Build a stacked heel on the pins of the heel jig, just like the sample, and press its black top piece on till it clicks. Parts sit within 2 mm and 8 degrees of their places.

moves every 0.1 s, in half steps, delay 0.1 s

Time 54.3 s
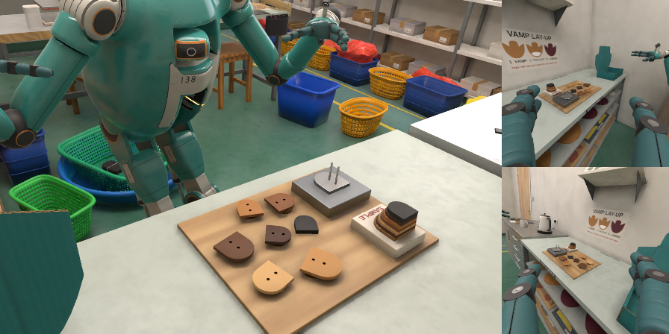C532 R407558401596507474477475406126t500425646i512574647m488574647e366612459 L543563504469507405405504531126t500575645i512426647m488426647e530617597

hold
B504502500
B515508500
B528516500
B539523500
B546527501
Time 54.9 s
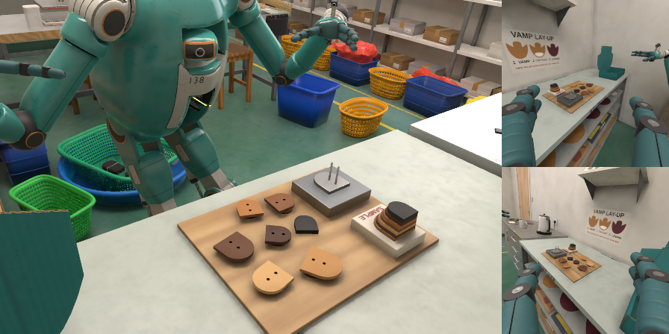C532 R419558400596507474477475406126t500425646i512574647m488574647e379612457 L555563502470507405405505531126t500575645i512426647m488426647e542617596

B547527501
B542524500
B531518500
B519511500
hold
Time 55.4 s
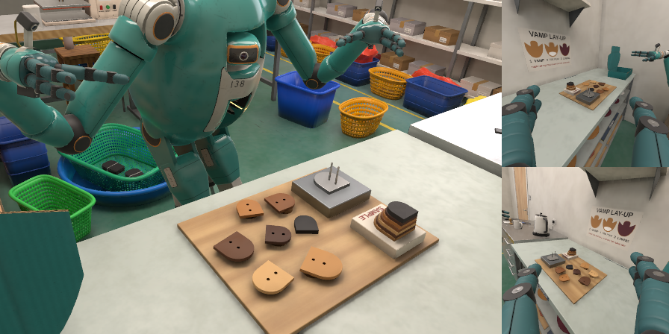C532 R442558397596507474477475406126t500425646i512574647m488574647e400612455 L579564500469507405405504531126t500575645i512426647m488426647e563617593

hold
hold
hold
hold
hold
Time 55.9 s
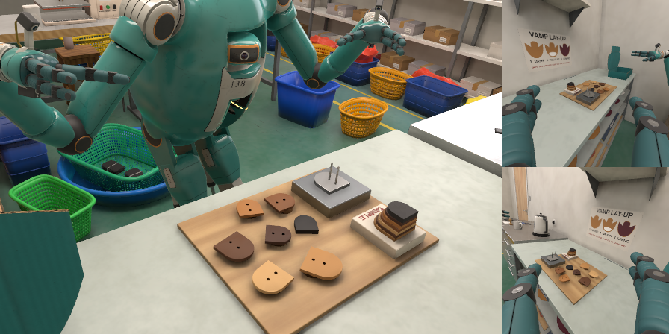C532 R442558397596507474477475406126t500425646i512574647m488574647e401612454 L578564500470507405405504531126t500575645i512426647m488426647e564617593

hold
R519510480524504508500t500502500i500498500m500498500
R541522459548510515500t500510500i500495500m500495500
R559528446563516520500t500505500
R567532438572522523500t500503500i500496500m500496500
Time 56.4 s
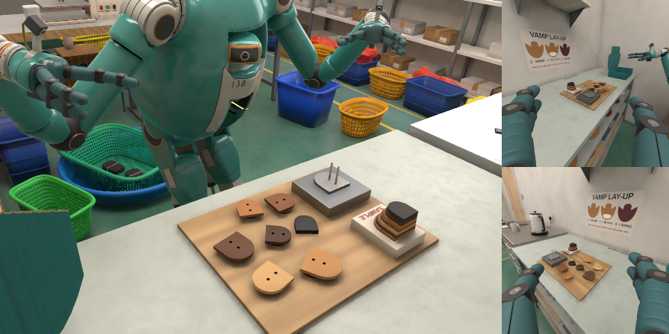C532 R449562389593524473472501404120t500432646i512569647m488569647e396606451 L578564500470507405405504531126t500575645i512426647m488426647e565617593

R571534435576530524500t500502500i500496500m500496500e473432444
R573534435574538524500i500496500m500496500e485426434
R575532436570546525500t500501500i500501500m500501500e496418427
R575530436566550526500t500507501i500495501m500495501e511410420
R578528438562556525500t500501500i500499500m500499500
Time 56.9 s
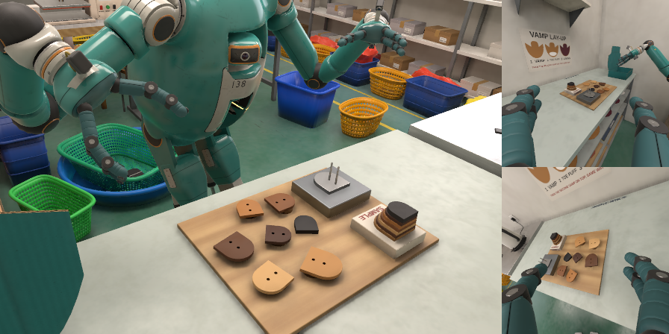C532 R469571372574562472437548439113t500435646i512565647m488565647e393585432 L578563500470507405405505531126t500575645i512426647m488426647e565617593

R578528440558560523500t500506501i500494501m500494501
R572524443547560521500t500498499i500501499m500501499
R565520449538556519500t500505501i500496501m500496501
R557516456532550516500t500496499i500502499m500502499
R546510465523544514500t500497499i500502499m500502499
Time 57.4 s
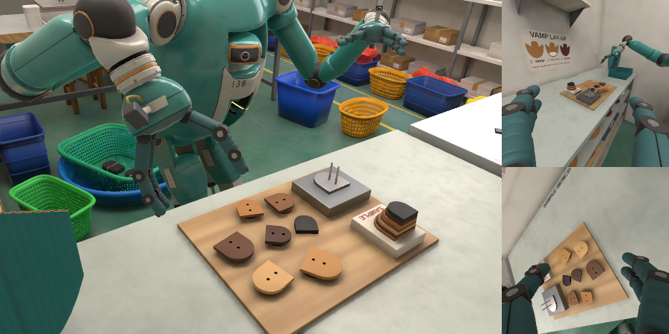C532 R486578359548584474413548495105t500439647i512561648m488561648e403563417 L578564500470507405405504531126t500575645i512426647m488426647e565617593

R541508470516540511500e557448469
R537510470514536509500e562476472
R535510471514534509500
R534508475512532510500
R524504485505520507500
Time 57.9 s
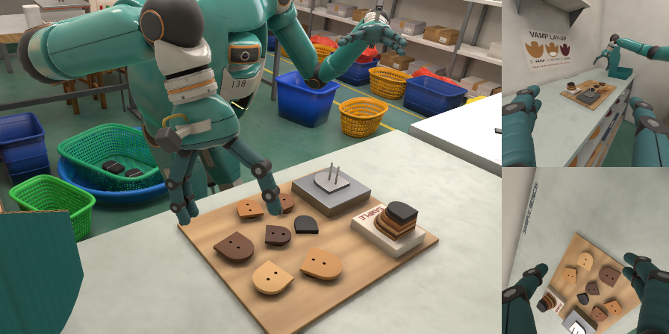C532 R497581351529592475413537534111t500435646i512564647m488564647e421552408 L578564500470507405405504531126t500575645i512426647m488426647e565617593

R509502496
hold
hold
R524518510496498511500t500505500i500496500m500496500
R551538519492498524500t500513500i500488500m500488500
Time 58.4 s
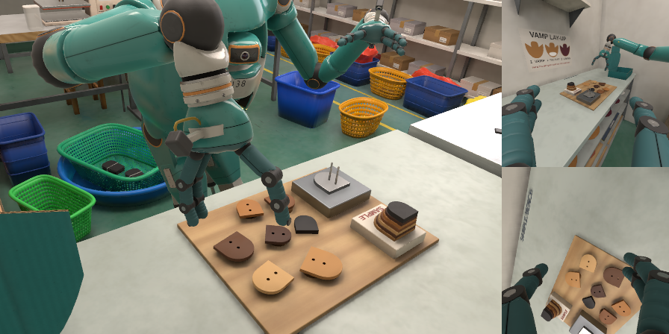C532 R500583350523594474413532539109t500436646i512563647m488563647e429553405 L578563500469507405405505531126t500575645i512426647m488426647e565617593

R572550527490496533500t500512500i500488500m500488500
R581554529487496537500i500488500m500488500
R583560531483496538500t500504500i500489500m500489500
R583558531483494538500t500503500i500495500m500495500
R579554529482494534500t500506500i500495500m500495500
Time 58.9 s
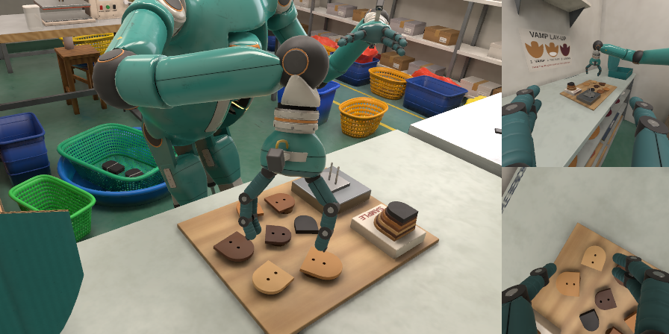C532 R521598358493592462406506533079t500449646i512546647m488546647e456560404 L578564500470507405405504531126t500575645i512426647m488426647e565617593

R573550529483496530500t500499500i500499500m500499500
R555540522487498525500t500506500i500491500m500491500e579502519
R540528515489498518500t500501500i500498500m500498500e558490513
R520514506494498509500t500504500e528492507
Rt500503500
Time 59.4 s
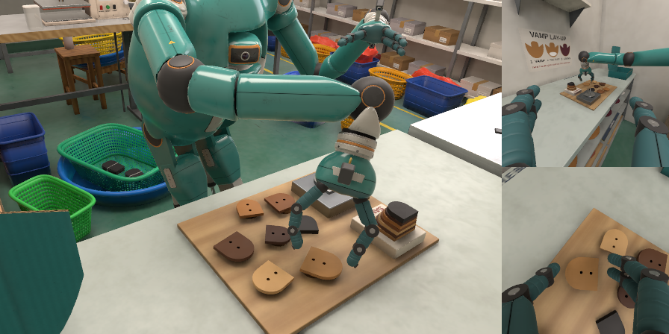C532 R534607363476584451405490530071t500453646i512541647m488541647e475562408 L578564500470507405405504531126t500575645i512426647m488426647e565617593

Ri500502500m500502500
Rt500501500i500501500
hold
hold
R502512500
R504522501500498498500
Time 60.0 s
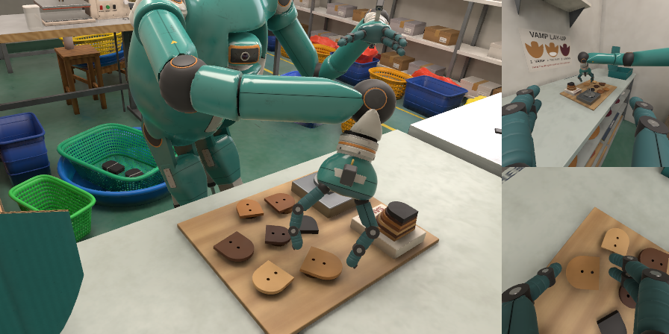C532 R534607363476584451405491530070t500456646i512542647m488543647e475561408 L578563500470507405405505531126t500575645i512426647m488426647e565617593

R504528501
R502524500t500503500i500497500m500497500
R500518500t500504500
R500512500t500503500i500498500
R500508500t500504500i500496500m500496500
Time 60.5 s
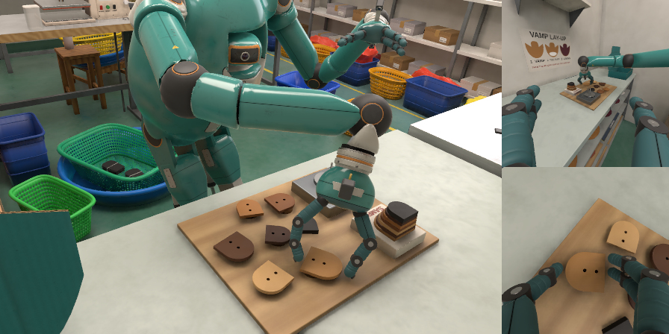C532 R535613363477584451405492529064t500459646i512540647m488540647e475564408 L578563500470507405405504531126t500575645i512426647m488426647e565617593

Rt500500499i500499500m500499500
hold
Rt500504500i500496500m500496500
Rt500503500i500498500m500498500
Rt500508500i500495500m500495500
Rt500513498i500491499m500491499
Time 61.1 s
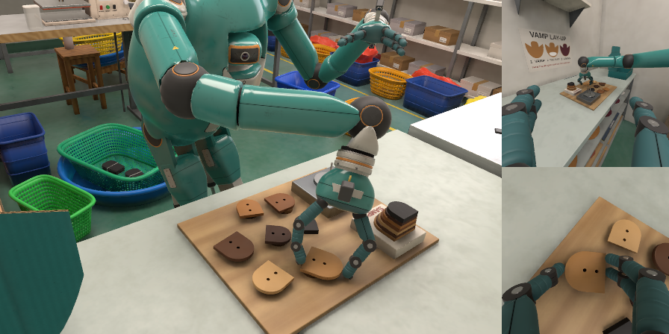C532 R535614363477584451405492529057t500462645i512536647m488537647e475565408 L578564500470507405405504531126t500575645i512426647m488426647e565617593

Rt500514497i500489498m500489498
Rt500513498i500491499m500487498
Rt500509499i500493499m500490499
Rt500506499i500495499m500492499
Rt500505499i500497499m500494499
Rt500503500i500498500m500495500
Rt500503500m500496500
Rt500502500i500499500
R500494500
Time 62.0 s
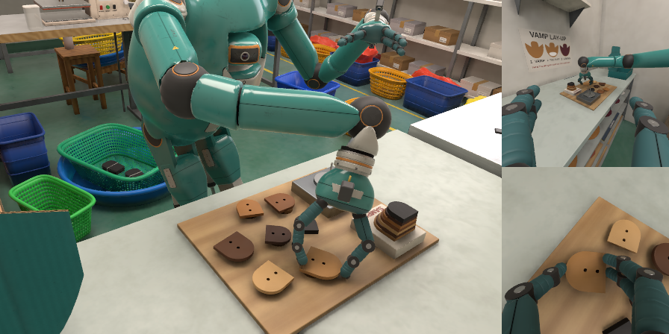C532 R535614363477584451405492530053t500464645i512533647m488536647e475565408 L578563500470507405405505531126t500575645i512426647m488426647e565617593

R500486502500498500500
R502468510500486500500
R505456524500468500500
R506460544500440502500m500496499
R507472558500420502500t500502500
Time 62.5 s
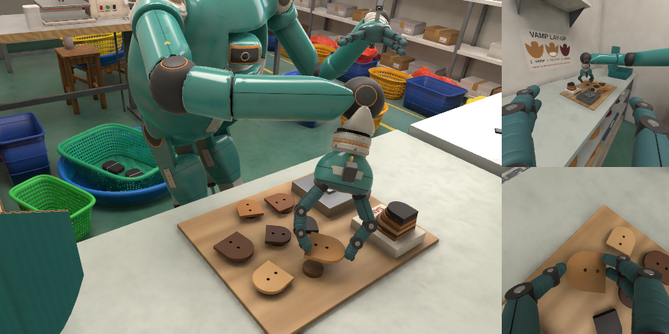C532 R536606368490584446400491504053t500464645i512532646m488536647e467561405 L578563500469507405405505531126t500575645i512426647m488426647e565617593

R508478564502412502500
R511480565503410504500
R510478563500408502500t500503500
R510478561500408500500m500496500
R510478561502408502500
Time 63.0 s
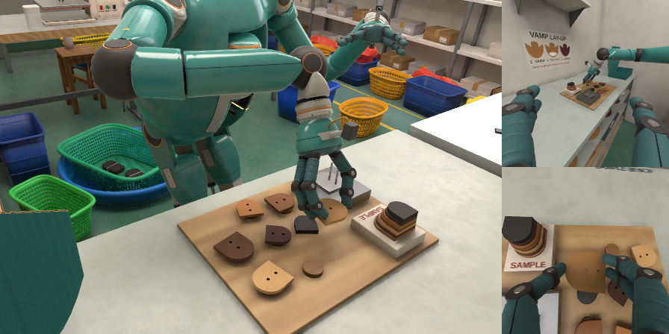C532 R539600384529583453425488435053t500464646i512532646m488536647e450555403 L578564500469507405405504531126t500575645i512426647m488426647e565617593

R512476561502410502500t500503499
R514476560500408500500
R514478560500408498500t500502500m500497500
R516482560502408498500
R515488558502410500500t500502500m500496499
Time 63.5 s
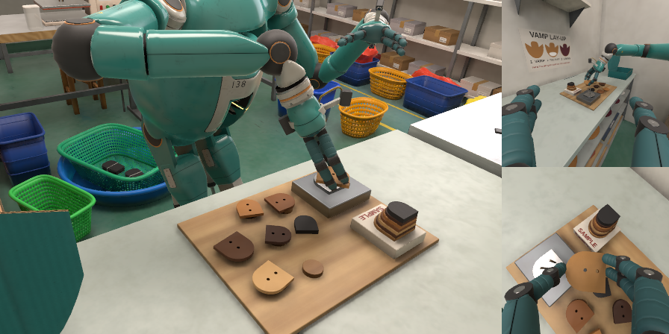C532 R543594404555584494510486401054t500464646i512532646m488536647e436548404 L578563500469507405405505531126t500575645i512426647m488426647e565617593

R517494554500416498500
R516498550500424498500
R510508539500442498500m500497500
R507512527500460498500m500496500
R503510514500478500500t500503499
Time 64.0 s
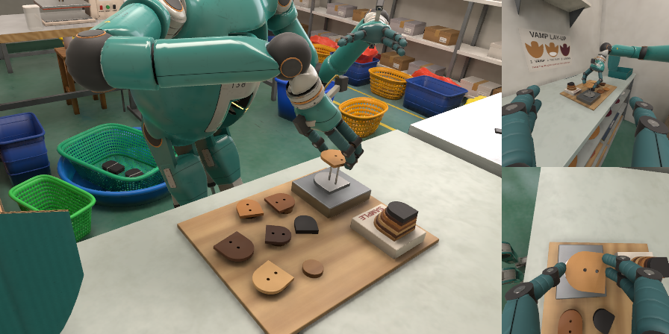C532 R545594416550583525562485423054t500464646i512532646m488536647e441552403 L578564500470507405405504531126t500575645i512426647m488426647e565617593

hold
hold
R498502502504494499500
R496504503506490499500t500503500
R496508503506492499500
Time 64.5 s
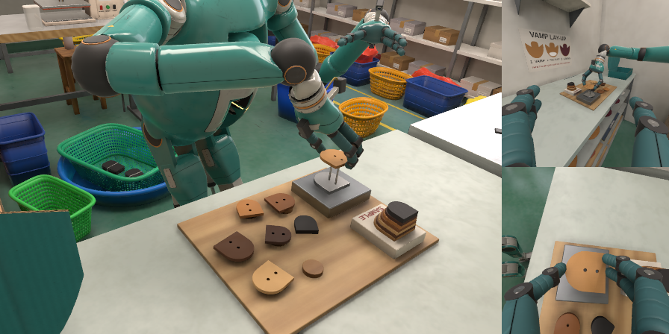C532 R545595418548582531569486429053t500464645i512532646m488536647e443554403 L578563500470507405405505531126t500575645i512426647m488426647e565617593

R498510500
R498510500500500500500
R500510500
R500510500
R500510500t500502500
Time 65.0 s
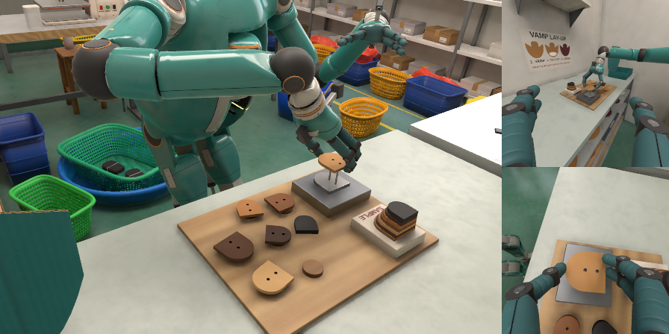C532 R545598418547582533571487430053t500464646i512532646m488536647e442556403 L578563500470507405405505531126t500575645i512426647m488426647e565617593

R500516500m500496500
R500526502
R500532502
R500532500
R500528500
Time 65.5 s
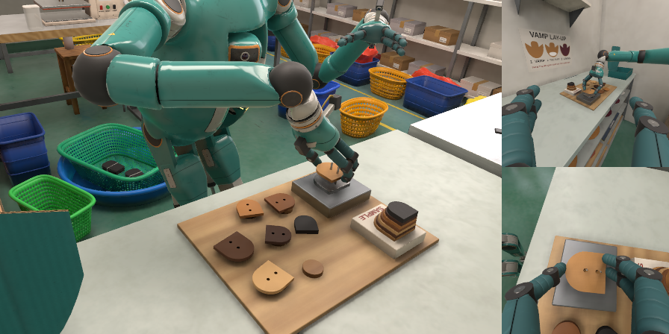C532 R545604418547582533571487430053t500464646i512532646m488536647e442558403 L578564500470507405405504531126t500575645i512426647m488426647e565617593

R500522500t500502500m500498500
R500514500t500501500m500499500
Rt500499500i500501500m500501500
Rt500498500i500503500m500502500
Rt500496500i500504500m500503500
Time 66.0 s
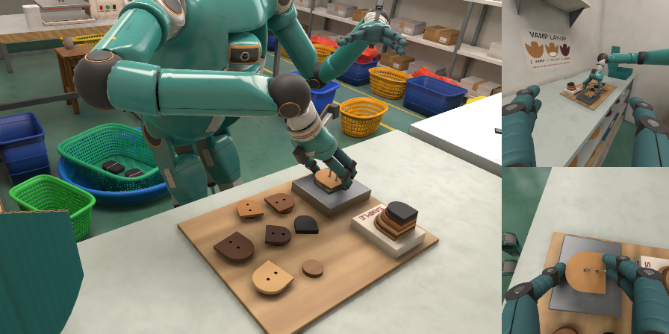C532 R545607418547582533571487430055t500463646i512533646m488537647e442560403 L578563500470507405405505531126t500575645i512426647m488426647e565617593

Rt500496500i500504500m500504500
R500504500t500496500m500502500
Rt500496500
Rt500493500i500505500m500502500
hold
Rt500492500
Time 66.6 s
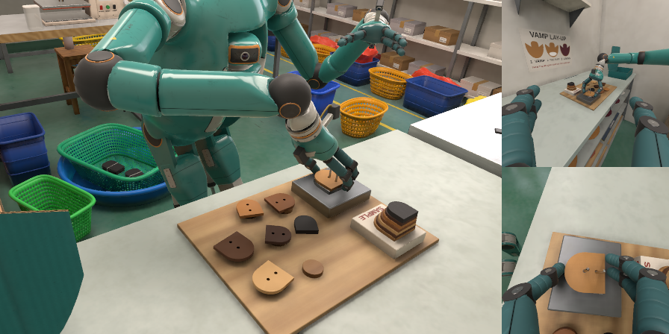C532 R545607418547582533571487430061t500461645i512538646m488540647e442560403 L578564500470507405405504531126t500575645i512426647m488426647e565617593

Rm500500499
Rt500492500
Rt500493501
Rt500493501
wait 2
R498472502
R494442499498508502500
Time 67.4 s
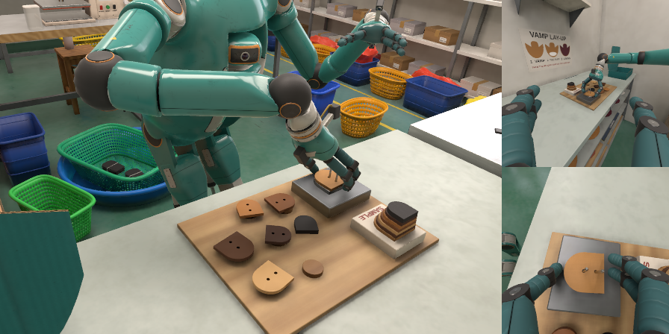C532 R545607418547582533571488430068t500456646i512541646m488541646e442559403 L578564500470507405405504531126t500575645i512426647m488426647e565617593

R478440480498540500500t500501500
R460466463498572502500t500505499
R453488456500586502500
R453504456500588502500t500503500
R455512458500586502500
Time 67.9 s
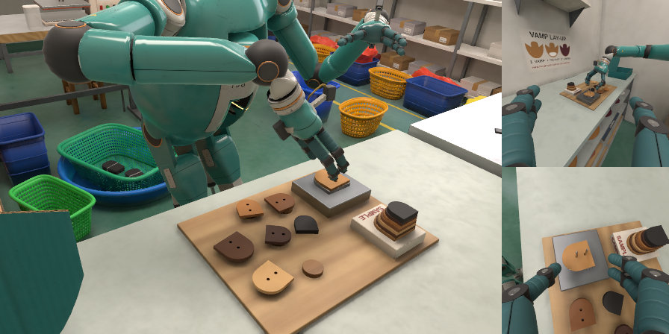C532 R537597410556583504525488404067t500456645i512541646m488541646e428546405 L578563500469507405405505531126t500575645i512426647m488426647e565617593

R455512458500586502500
R455512456500590502500
R454514454502594502500
R454514452502596502500
R454512452500596502500e535524489
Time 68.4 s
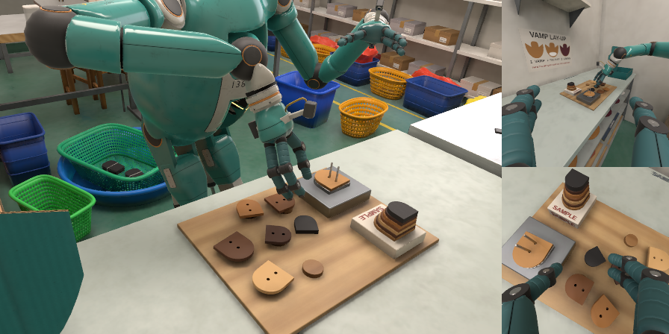C532 R525600398543584467453489412067t500457646i512541646m488541646e426545406 L578563500470507405405504531126t500575645i512426647m488426647e565617593

R456512452500596502500
R456512452500596500500
R456516450502596500500
R456514450502596500500
R456512452502594500500
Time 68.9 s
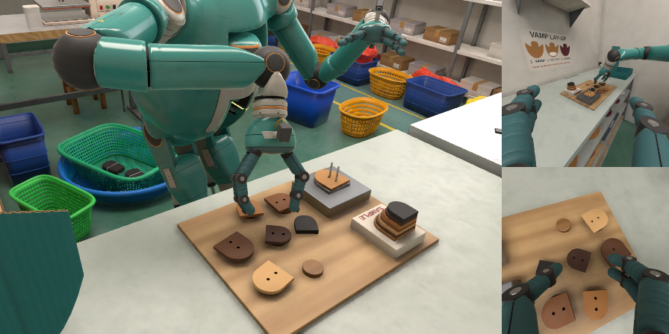C532 R511604382498585447401491490067t500457646i512541646m488541646e439554403 L578564500470507405405504531126t500575645i512426647m488426647e565617593

R458512453500588500500e542502496
R466510460500574500500e536480497
R473506468500558500500e526482497
R482504481500536500500e514490499
R493506493500514500500
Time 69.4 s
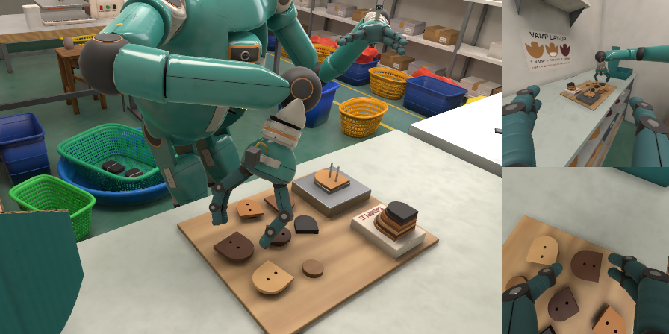C532 R501607371465586462417491556067t500457646i512541646m488541646e447553403 L578564500470507405405504531126t500575645i512426647m488426647e565617593

R499496496
hold
R500500500
R500506500500500500500
R498518498
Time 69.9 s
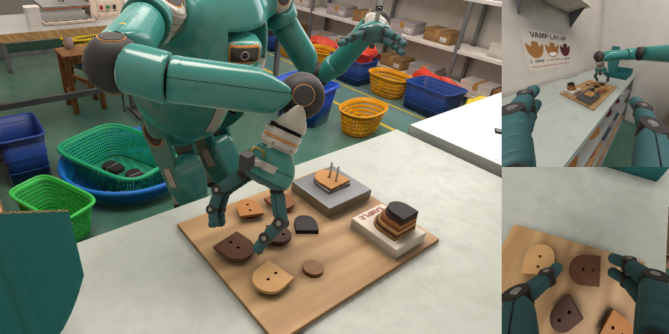C532 R500607371464586463419492558067t500457646i512541646m488541646e447552403 L578564500470507405405504531126t500575645i512426647m488426647e564617593

R498526498
R498526498t500501500i500499500m500499500
R498522500t500502500i500498500m500498500
R500518500t500507499i500495500m500495500
R500510500t500503500i500498500m500498500
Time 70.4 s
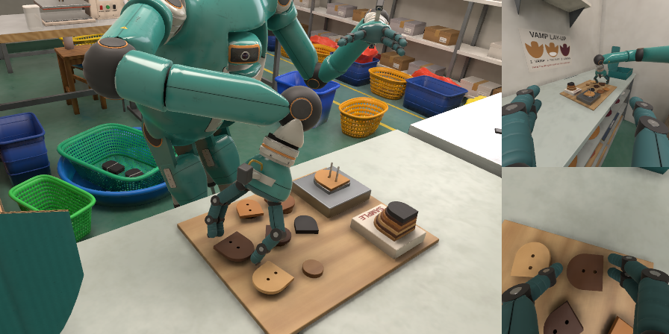C532 R500613370464586463419492558064t500459646i512540646m488540646e447555403 L578563500470507405405504531126t500575645i512426647m488426647e564617593

R500504500t500507499i500494500m500494500
Rt500499500i500501500m500500501
Rt500503500i500496500m500496500
Rt500504500
Rt500509499i500493499m500493499
Rt500514497i500490498m500490498
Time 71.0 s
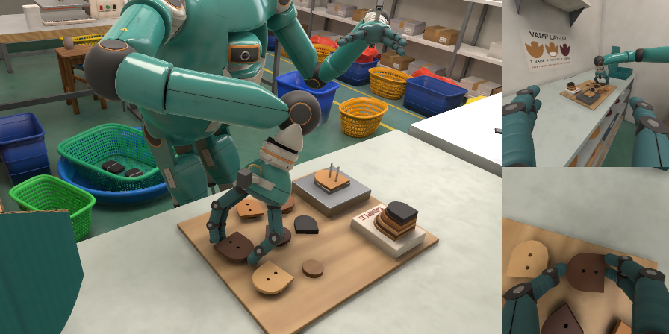C532 R500614370464586463419492558052t500465645i512534646m488535647e447555403 L578563500470507405405505531126t500575645i512426647m488426647e564617593

Rt500512498i500492499m500489498
Ri500492499m500488498
Rt500508499i500493499m500491499
Rt500506499i500495499m500493499
Rt500505500i500497500m500494500
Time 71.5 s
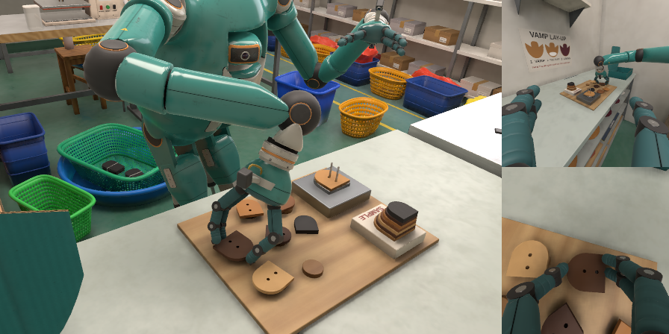C532 R500614370464586463419492558049t500467645i512532646m488535646e447555403 L578563500470507405405504531126t500575645i512426647m488426647e564617593

Rt500503500i500498500m500496500
R500494500i500499500
R502486502500496500500t500502500m500496500
R510468510500484500500i500500499m500497500
R518456521500466502500i500501500
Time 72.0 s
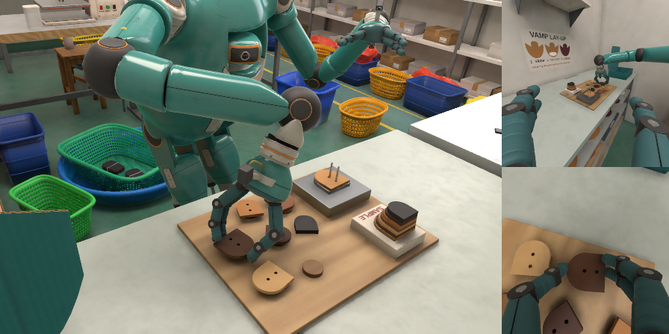C532 R501611371466586461416492554051t500466646i512532646m488535647e446554403 L578564500470507405405504531126t500575645i512426647m488426647e564617593

R529464535500440502500t500502499i500501500
R540478547500418502500
R542482551500410502500m500496499
R544482548500410502500t500504500i500498500m500495499
R544484548502410500500t500506499i500497500m500493499
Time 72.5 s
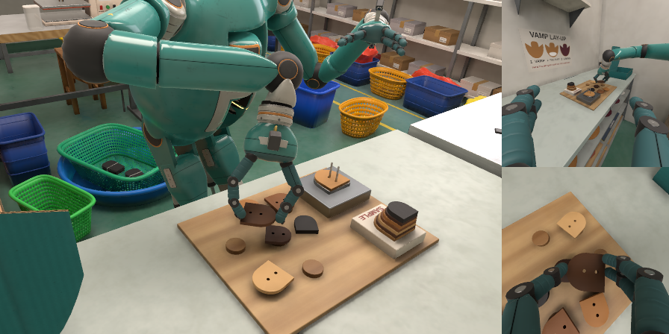C532 R512603383500585447402490484051t500466645i512532646m488535647e438547403 L578563500469507405405504531126t500575645i512426647m488426647e564617593

R544484548502410500500t500507499i500496500
R544482547500410500500t500506499m500494499
R544482547500410500500t500504499i500499500m500495499
R545482544500410498500t500502500i500501500
R547480544500410498500i500502500m500496499
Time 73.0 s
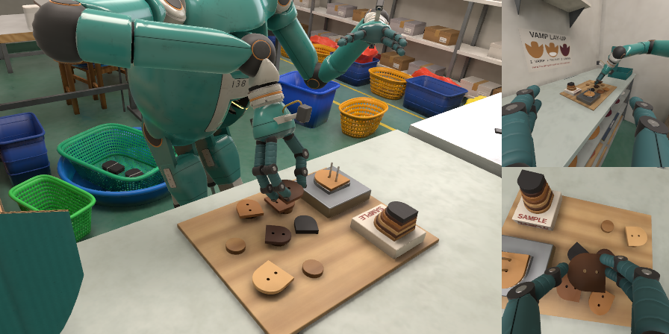C532 R525598397540584464448488416048t500467645i512529646m488536647e428540406 L578563500469507405405504531126t500575645i512426647m488426647e564617593

R545482544500410498500t500501500i500503500e491480506
R547482544502410498500m500497500
R547486542502412498500
R549490541500412498500t500503499m500496499
R546496540500416498500t500504499i500499500m500495499
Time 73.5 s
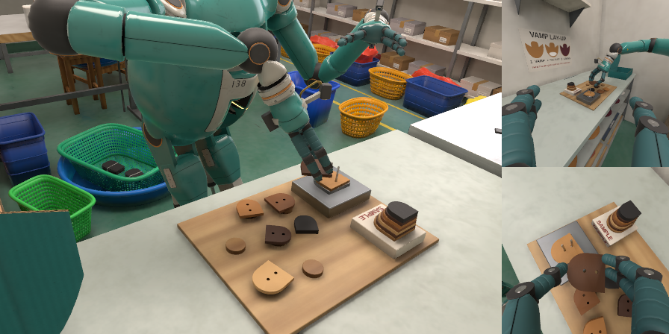C532 R537594410554584505527488405051t500466645i512532646m488535647e431541405 L578563500470507405405504531126t500575645i512426647m488426647e564617593

R542500539500424498500m500494499
R532508530502440498500t500505500i500498500
R522514520502460498500
R510510510500480498500t500504500m500495500
Rt500503499i500501500m500496500
